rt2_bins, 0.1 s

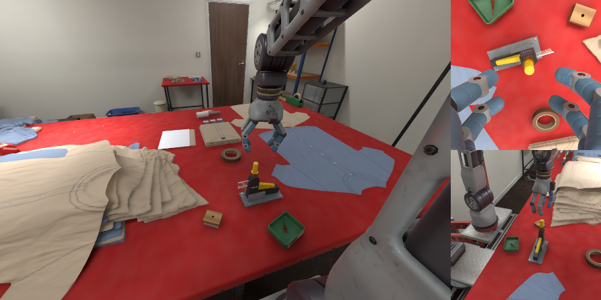R 696 -63 264, 0 0 -100, 27 96 0, 63, tips 18 -38 146, 18 41 147, -18 35 147, -18 -35 147. Base. Camera 321 165 527, 80 -23 -55, -28 -96 0

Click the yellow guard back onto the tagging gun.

0 128 128 128 128 128 128 127 128 128 128 128 128 128 128 128 128 128 127 128 128 128 128
